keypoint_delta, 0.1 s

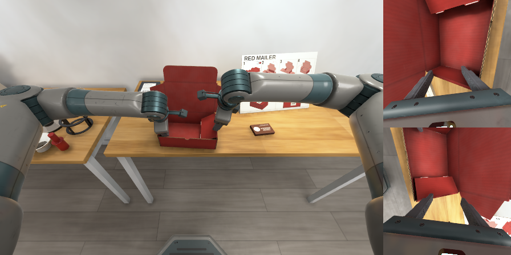R 114 425 466, 0 87 49, 25 -47 84, 89. L -122 481 485, -5 84 54, 9 55 -83, 91. Base. Head 0 46. Camera 544, 0 72 69, 100 0 0

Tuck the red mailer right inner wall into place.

R480509503502503498504497505 L499510505499500489500514488 B500500500 E499500
